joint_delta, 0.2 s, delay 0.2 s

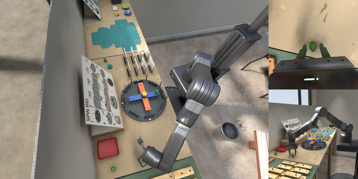R joints -43 69 47 0 64 116, 604 425 29, 0 0 -100, -95 -31 0, 46. Torso joints 522. Base. Camera 692 405 917, -17 -45 -88, -95 31 2

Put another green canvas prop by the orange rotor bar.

R501510500500488499500 B500500500
